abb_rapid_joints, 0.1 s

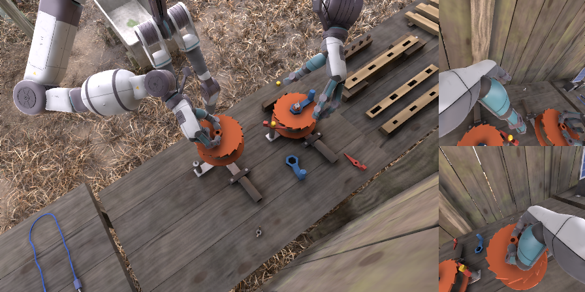R joints 37 54 -45 130 7 -63 118, 626 -157 167, 43 58 -70, 81 -59 0, 10, tips 24 36 134, 26 77 136, 9 56 78. L joints 64 47 -48 103 76 -47 50, 741 75 294, -10 -75 -66, -99 13 0, 119, tips 21 14 152, 30 -130 154, 6 -130 154. Torso joints 529. Base. Camera 1024 -331 910, -43 18 -88, 57 81 -11
T_ROB_R: MoveAbsJ [36.7,54.2,-45.1,129.6,6.8,-63.0,118.5], vmax, fine, tool0;
T_ROB_R: g_MoveTo 10.0;
T_ROB_R: Set_thumb [24.4,36.0,133.6];
T_ROB_R: Set_index [26.2,76.6,135.9];
T_ROB_R: Set_middle [8.6,56.2,78.2];
T_ROB_L: MoveAbsJ [64.5,46.7,-48.2,103.5,75.6,-46.9,50.5], vmax, fine, tool0;
T_ROB_L: g_MoveTo 119.0;
T_ROB_L: Set_thumb [21.4,13.6,151.9];
T_ROB_L: Set_index [29.9,-129.7,153.6];
T_ROB_L: Set_middle [5.8,-130.2,154.5];
Set_torso [528.7];
Set_base [0.0,0.0,0.0];

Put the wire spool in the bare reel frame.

T_ROB_R: MoveAbsJ [36.7,54.3,-45.1,129.3,7.3,-62.3,118.1], vmax, fine, tool0;
T_ROB_R: g_MoveTo 0.0;
T_ROB_R: Set_thumb [28.3,51.0,127.6];
T_ROB_R: Set_index [29.3,63.0,128.1];
T_ROB_L: MoveAbsJ [64.3,46.8,-48.2,103.5,75.7,-46.8,50.4], vmax, fine, tool0;
T_ROB_L: Set_thumb [21.3,13.5,151.9];
T_ROB_L: Set_index [29.9,-129.5,153.6];
T_ROB_L: Set_middle [5.8,-130.1,154.5];
Set_base [0.2,0.0,0.0];
